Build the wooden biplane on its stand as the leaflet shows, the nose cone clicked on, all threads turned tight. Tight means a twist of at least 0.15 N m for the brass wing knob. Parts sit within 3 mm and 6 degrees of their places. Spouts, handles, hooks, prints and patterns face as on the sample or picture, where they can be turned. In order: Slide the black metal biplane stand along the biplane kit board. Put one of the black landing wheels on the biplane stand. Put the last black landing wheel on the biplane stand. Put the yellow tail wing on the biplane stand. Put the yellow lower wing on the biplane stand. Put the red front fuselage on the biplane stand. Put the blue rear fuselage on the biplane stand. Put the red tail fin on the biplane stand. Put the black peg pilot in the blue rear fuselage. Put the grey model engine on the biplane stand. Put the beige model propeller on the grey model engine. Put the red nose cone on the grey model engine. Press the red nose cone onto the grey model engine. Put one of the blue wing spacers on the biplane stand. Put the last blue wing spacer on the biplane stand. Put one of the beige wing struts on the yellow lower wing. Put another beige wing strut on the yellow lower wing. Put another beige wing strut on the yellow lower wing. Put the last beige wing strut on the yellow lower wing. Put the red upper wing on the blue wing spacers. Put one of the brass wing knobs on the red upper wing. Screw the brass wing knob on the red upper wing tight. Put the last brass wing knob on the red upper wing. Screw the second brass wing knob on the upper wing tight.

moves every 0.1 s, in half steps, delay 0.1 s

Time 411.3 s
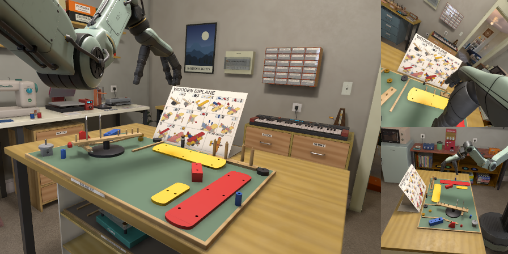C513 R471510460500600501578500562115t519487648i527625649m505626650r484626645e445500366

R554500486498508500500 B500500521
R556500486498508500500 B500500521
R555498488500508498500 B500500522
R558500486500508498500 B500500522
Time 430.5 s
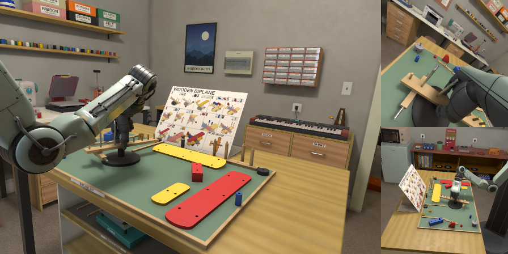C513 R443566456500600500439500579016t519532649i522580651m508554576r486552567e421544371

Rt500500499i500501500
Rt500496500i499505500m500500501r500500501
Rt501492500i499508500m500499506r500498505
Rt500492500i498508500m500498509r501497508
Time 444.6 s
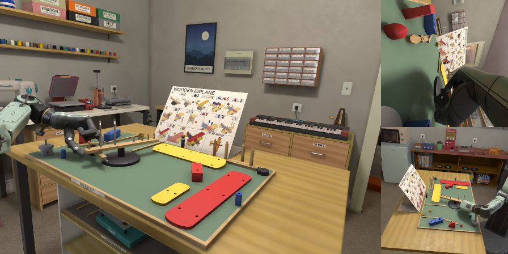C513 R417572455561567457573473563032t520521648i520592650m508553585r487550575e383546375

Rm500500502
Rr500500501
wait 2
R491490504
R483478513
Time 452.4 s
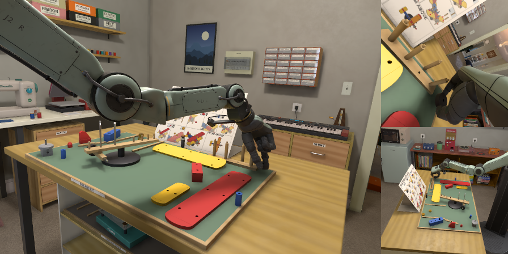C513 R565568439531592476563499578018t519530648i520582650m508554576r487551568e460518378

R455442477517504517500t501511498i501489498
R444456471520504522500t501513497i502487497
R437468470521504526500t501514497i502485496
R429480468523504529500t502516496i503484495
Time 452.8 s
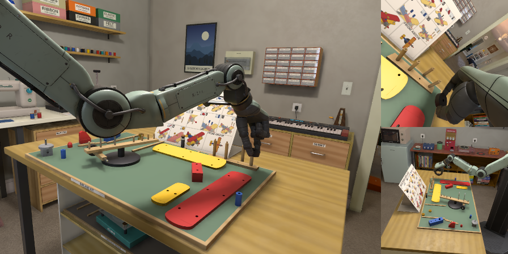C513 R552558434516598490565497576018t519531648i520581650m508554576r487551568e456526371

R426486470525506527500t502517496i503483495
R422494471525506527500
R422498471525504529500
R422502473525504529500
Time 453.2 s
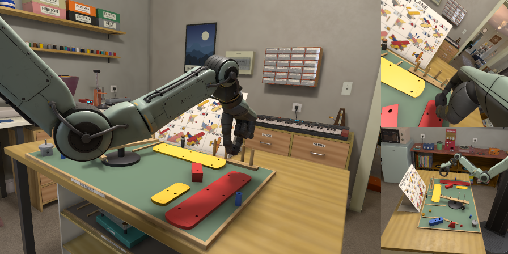C513 R534556428497600509569496573018t519531648i521581650m508554576r487551568e448535362

R421506475525504527500
R419510477523504527500
R416512480523502527500
R416514480524502525500
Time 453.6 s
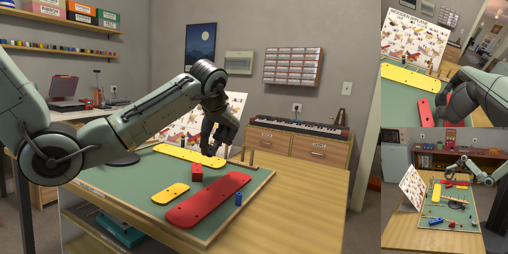C513 R515558424479594527571495570018t519531648i521581650m508554576r487551568e437543353

R416516480524502525500
R416518482524502525500
R415520484524502525500
R415522488522502524500
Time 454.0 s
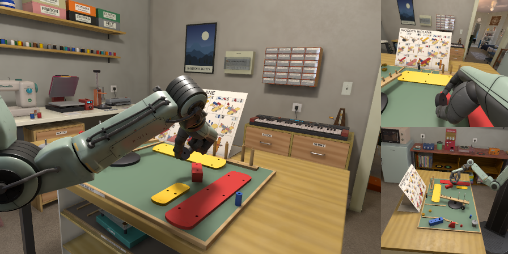C513 R496561421465583544573495568018t519531648i521581650m508554576r487551568e422550345

R415522488522502524500
R414522490522502524500
R414524492520502522500
R412526494521500520500i502485496
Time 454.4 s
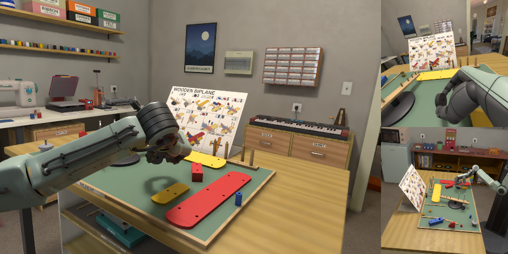C513 R476565419453567557575497566018t519531648i521581650m508554576r487551568e404554338

R411526496521500520500t502516496
R411526499520500522500t502517496
R412526504519500520500t502513497i501489497
R423522508515500515500i501488497
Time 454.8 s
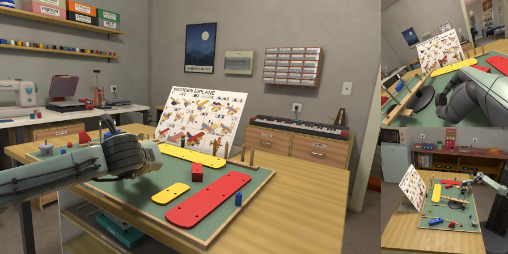C513 R456570420444550566576499565018t520531648i520581650m508554576r487551568e386554332

R437518511510500512500t501509498i500492498
R455512512507500507500t501507499i501493499
R473506513503500505500
R488502512
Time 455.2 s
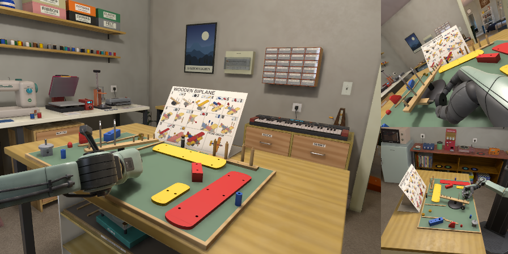C513 R445573423441543569576500565019t520530649i520582650m508554576r487551568e378553328

R492500509
hold
R500500502
hold
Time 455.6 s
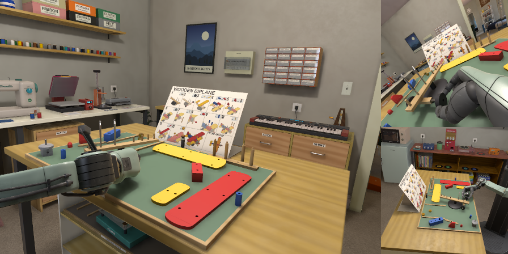C513 R444573424441543569576500565019t520530649i520582650m508554576r487551568e378553327

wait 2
R498498502
R497498506
R497500507500498500500
R497500506
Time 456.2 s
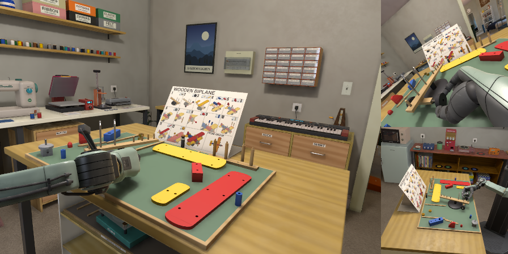C513 R444572425441543569576500565019t520530649i520582650m508554576r487551568e378553327

R497500506
R495500505
R493500505
R495500505
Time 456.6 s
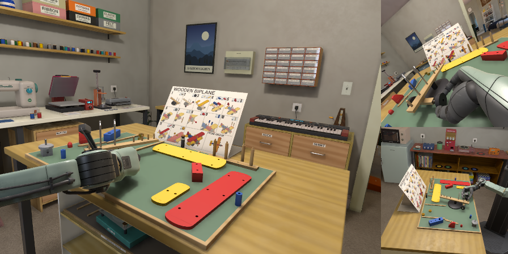C513 R443573426440543568575500566019t520530649i520582650m508554576r487551568e378553326

R497500504
R498500502
hold
hold
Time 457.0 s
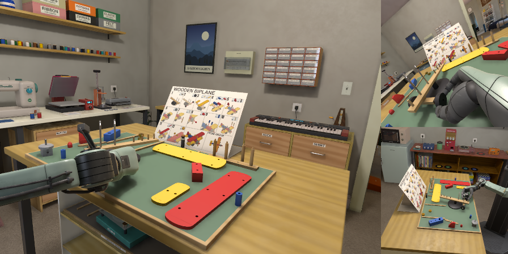C513 R442573427441543568575500566018t520530649i520582650m508554576r487551568e378553326

R500500500
R500500502t499507498
R495500505
R493500507
R493500507
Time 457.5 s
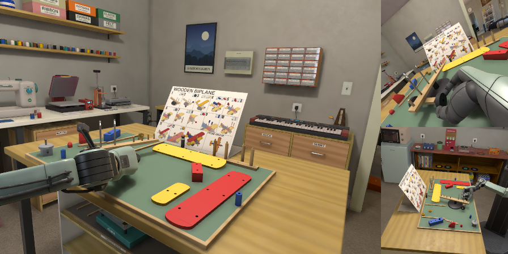C513 R441572427441543568575500566018t519530648i520582650m508554576r487551568e378553326

R495500507
R495500507
R493500507498500498500
R493500507
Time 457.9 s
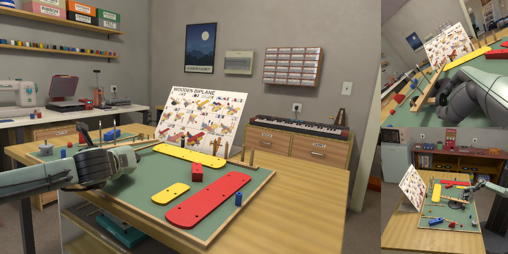C513 R440572429441543568575500566018t519530648i520582650m508554576r487551568e378553325

hold
R498500502
hold
hold
Rt501507499
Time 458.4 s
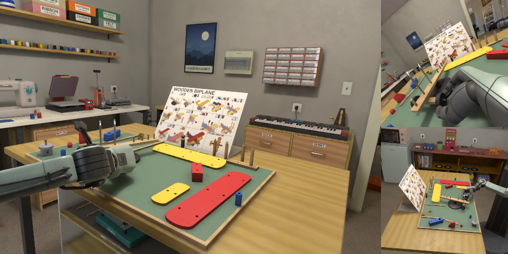C513 R439572430441544568575500566018t519530648i520582650m508554576r487551568e378553325

Rt500503500i500497500
Rt500499500i500501500
hold
Rt500499500
Rt500499500i500501500
Rt500498500i500502500
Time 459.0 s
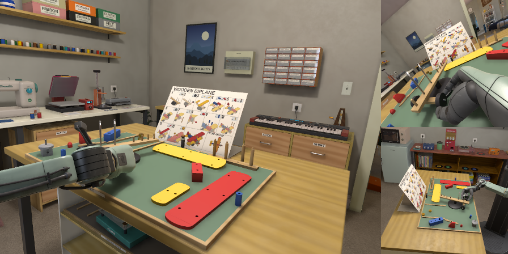C513 R439572430441544568575500566021t519529648i520584650m508554576r487551568e378553325

Rt500494500i500506500m500499502r500499502
Rt500493500i499507500m500499507r500498506
Ri500505500m500498509r500499506
Rt501497500m500499508r500499507
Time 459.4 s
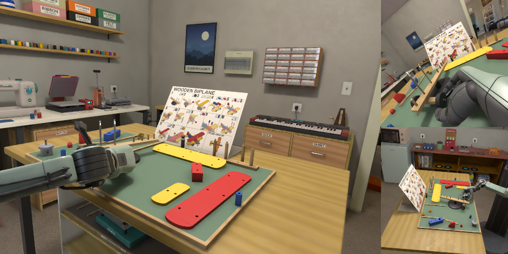C513 R439572430441544568575500566029t519523648i519590650m508553581r487550572e378553325

Ri500501500m500500506r500499506
Rm500501504
Rr500499502
Rr500500501
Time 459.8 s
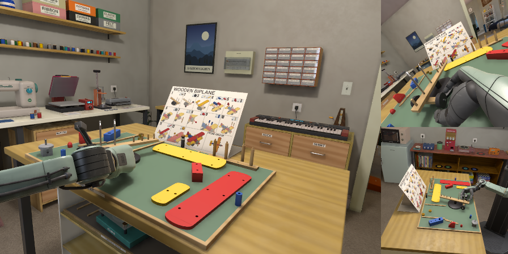C513 R439572430441544568575500566032t520521648i520592650m508552588r487549578e378553325

Rm500500501r500500501
hold
hold
hold
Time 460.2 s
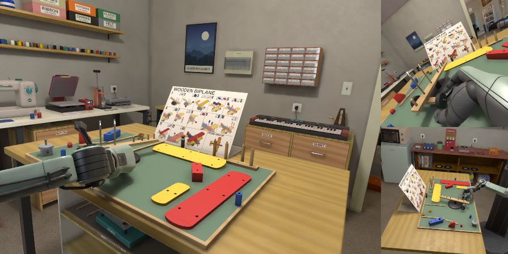C513 R439572430441544568575500566032t520521648i519592650m508552589r487548580e378553325

R502500498i500499500
R508494491t500503500i500496500
R518488481t500507500i500494500
R533480467496506499500t500509500i500494500
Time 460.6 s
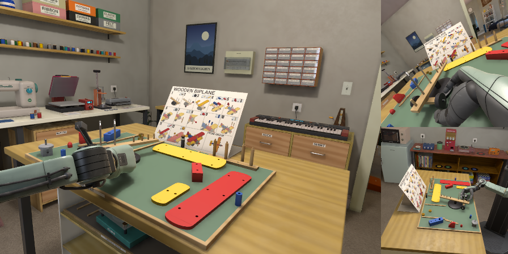C513 R440572429441544568575500566031t520522648i519590650m508552589r487548580e378553325

R547474458490514500500t500503500i501494500
R553472457484524499500t500503500i501495500
R556474460478532498500t500499500i500499500
R556478464476536498500t500504500i500495499m499500499r500500499
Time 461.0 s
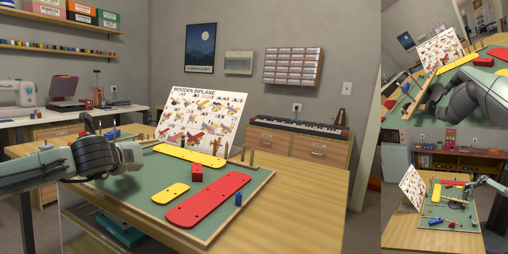C513 R450567420449549571582504557020t520528648i520583650m508552589r487548580e377553327

R555482470474540499500t499500500i500499500m499500500r499500500
R552484471472542499500t499500500i500499500r500500501
R552484473472542497500t501506499i501493499m500500499r500500499
R551486475472542497500t500501500i499500500m500500501r501500500
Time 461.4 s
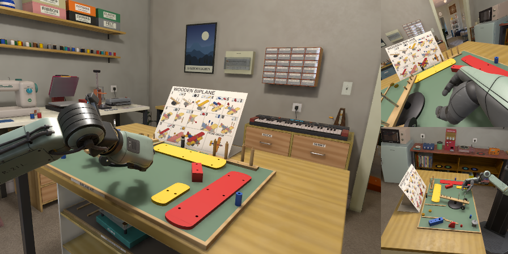C513 R464563412473565571596512525018t519530648i521581650m508552589r486548580e377553326

R551488477472542497500i499502500
R553490479470544496500t500498501m500500501r500500501
R552492481470544496500
R552494483470544496500
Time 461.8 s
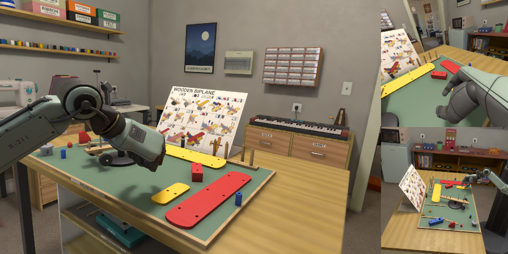C513 R477562406496580560599512490017t519531649i520581650m508552590r487548580e386554329

R552500483470544496500
R552508483470544496500
R550514485472542497500
R541524489476534498500
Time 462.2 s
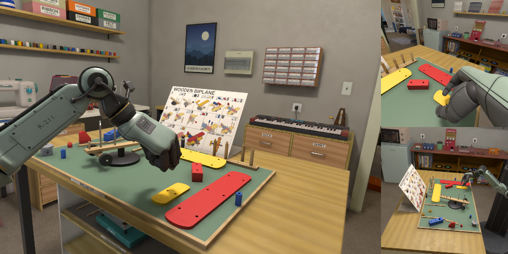C513 R489563401515590540590504456017t520531649i520581650m508552590r487548580e398555338

R528532493482524497500
R515530497490514498500
R504524499
R500516500
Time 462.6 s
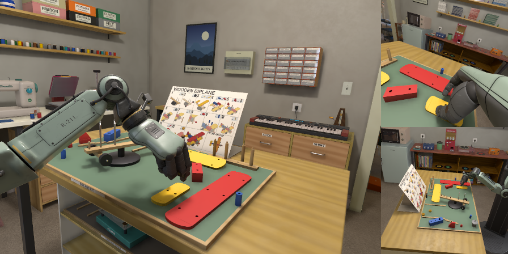C513 R495569399521594527582498443017t520531649i520581650m508552590r487548580e401554341

R500512500
hold
hold
hold
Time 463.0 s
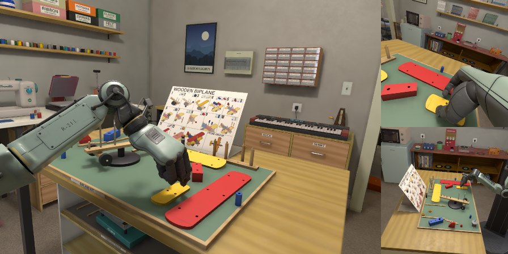C513 R495571399521594527582498443017t520531649i520581650m508552590r487548580e400554341

hold
hold
hold
hold
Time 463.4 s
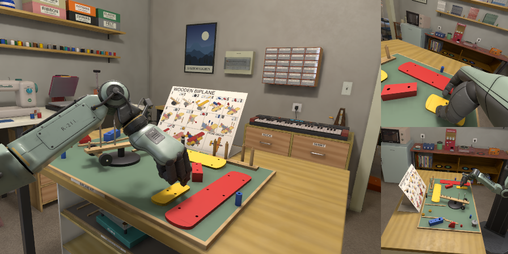C513 R495571399521594527582498443017t520531649i520581650m508552590r487548580e400554341

hold
hold
hold
hold
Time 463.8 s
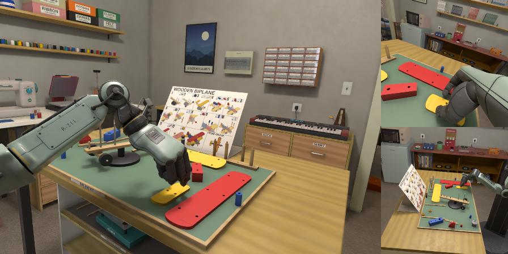C513 R495571399521594527582498443017t520531649i520581650m508552590r487548580e400554341

hold
hold
hold
hold
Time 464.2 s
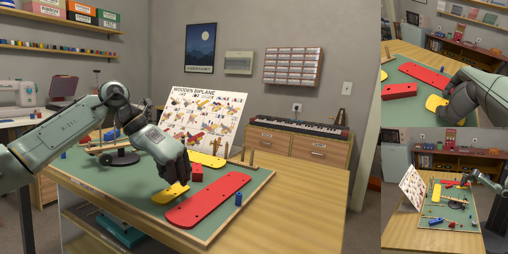C513 R495571399521594527582498443017t520531649i520581650m508552590r487548580e400554341

hold
hold
hold
hold
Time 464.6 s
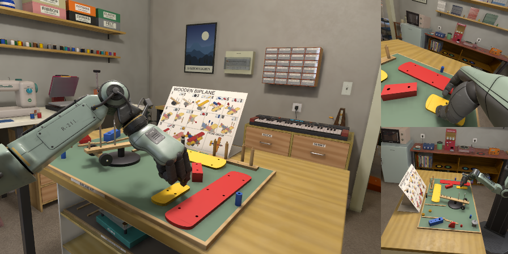C513 R495571399521594527582498443017t520531649i520581650m508552590r487548580e400554341

hold
hold
hold
hold
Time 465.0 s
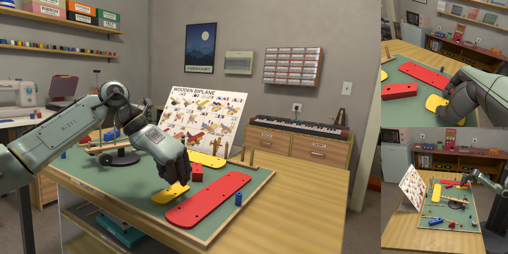C513 R495571399521594527582498443017t520531649i520581650m508552590r487548580e400554341

R500510500
R502520500
R502524502
R500520502
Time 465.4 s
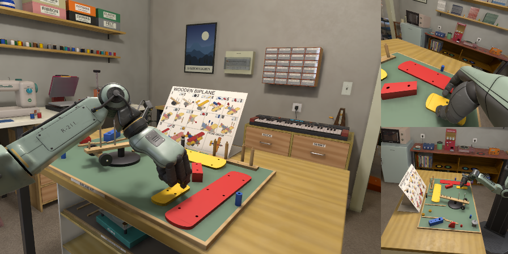C513 R495574399521594527582498443017t520531649i520581650m508552590r487548580e400554340

R498512500
hold
hold
hold
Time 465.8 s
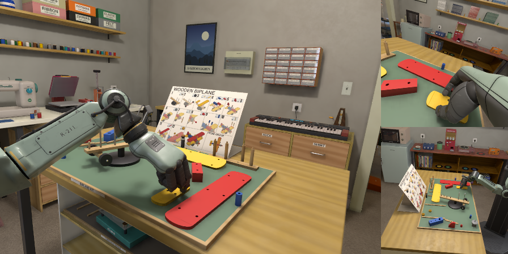C513 R495576399521594527582498443016t520531649i520581650m508552590r487548580e399554340

hold
Rt499505499i500498500
Rt499506500i500496501
Ri500496500
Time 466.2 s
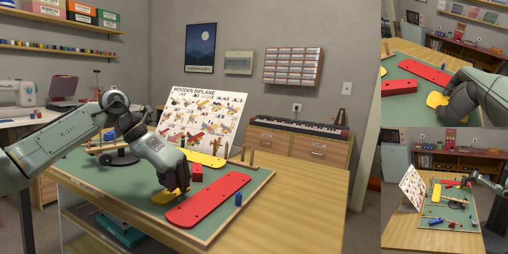C513 R495576399521594527582498443015t520532649i520580650m508552590r487548580e399554340

Rt499505500i500499500
Rt499505498i501492498
Rt501519494i504478494m500500497r500500497
Rt502532488i506465487m500500496r500500496
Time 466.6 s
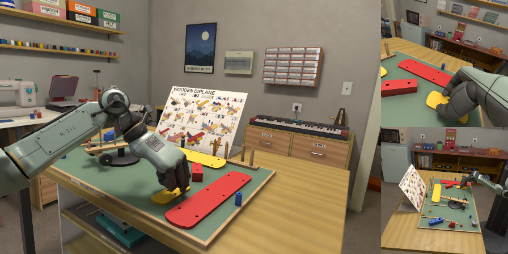C513 R495576399521594528582498443012t520535649i520580651m508552590r487548580e399554340

Rt503538485i507461483m500500496
Ri504461482m500500496r500500496
Rm500500496
Rm500500496r500500497
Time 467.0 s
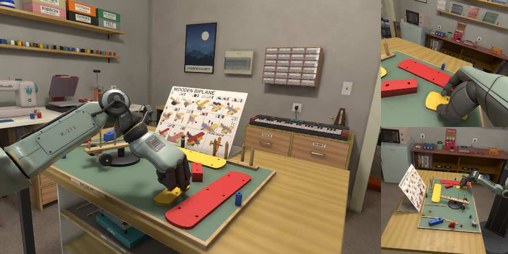C513 R495576399521594528582498443012t518534649i523578651m508552584r487549575e399554340

Rm500500496r500501497
hold
Rt505539484m500500496r500501497
hold
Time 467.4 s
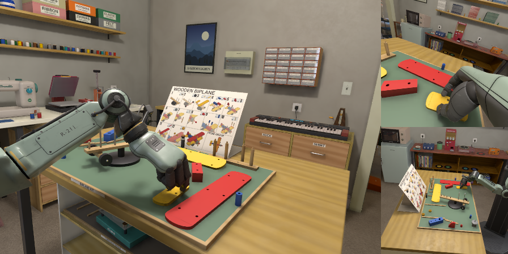C513 R495576399521594528582498443012t518534649i522578651m508552579r487550571e399554340

Rm500501498r500501497
hold
hold
hold
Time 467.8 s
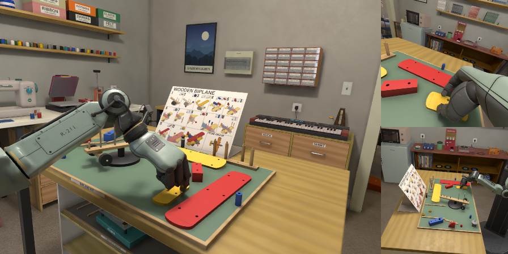C513 R495576399521594528582498443012t518534649i522578651m508553577r487551568e399554340

hold
R500490500
R500474502
R495454515500494500500t506536486i505464484m500501499r500501499
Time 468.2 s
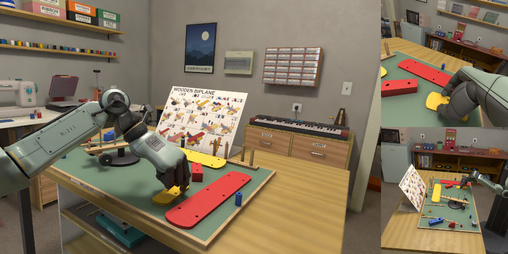C513 R495575399521594527582498443012t517534649i522578651m508553577r487551568e399554340

R488442532500486500500t505529490i503471489m500501498
R480442551498478500500t505521494i502478493m500501497r500501498
R475448567500470502500t505519495i503481494m500500499r500501499
R474458572500466502500t504521494i503479493
